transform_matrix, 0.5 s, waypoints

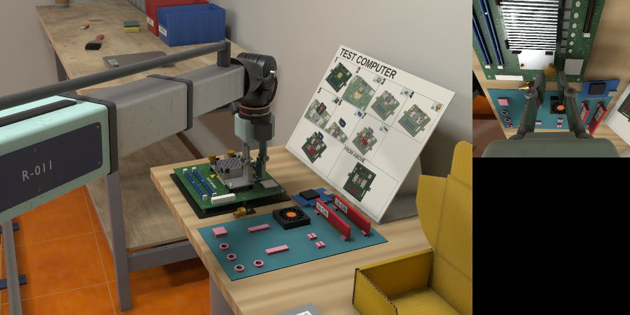R 674 507 65, 0 0 -100, 100 8 0, 19. Base. Camera 205 -542 628, 34 84 -42, 93 -38 -1
matrix: -0.083 0.997 0.004 0.674 0.997 0.083 0.000 0.507 0.000 0.004 -1.000 0.065; gripper: 0.019
base: 0.000 0.000 0.000

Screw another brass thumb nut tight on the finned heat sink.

matrix: -0.083 0.997 0.003 0.670 0.997 0.083 -0.003 0.527 -0.003 0.003 -1.000 0.065
